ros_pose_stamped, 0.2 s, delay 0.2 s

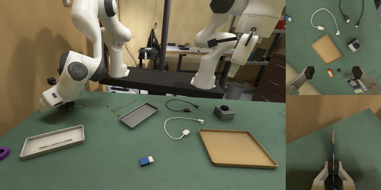R 687 -380 20, -20 -65 -73, -96 29 0, 2. L 640 320 253, 5 -12 -99, -93 36 -9, 80. Camera 1141 134 396, -85 -20 -49, -25 97 3
right_pose: {position: {x: 0.6873, y: -0.3796, z: 0.0196}, orientation: {x: 0.556, y: -0.747, z: 0.218, w: 0.293}}
right_gripper: {position: 0.0018}
left_pose: {position: {x: 0.6400, y: 0.3197, z: 0.2525}, orientation: {x: 0.564, y: -0.823, z: 0.064, w: 0.016}}
left_gripper: {position: 0.0800}

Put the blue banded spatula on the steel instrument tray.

right_pose: {position: {x: 0.6850, y: -0.3396, z: 0.0640}, orientation: {x: 0.604, y: -0.709, z: 0.236, w: 0.277}}
right_gripper: {position: 0.0000}
left_pose: {position: {x: 0.6395, y: 0.3201, z: 0.2527}, orientation: {x: 0.564, y: -0.823, z: 0.064, w: 0.016}}
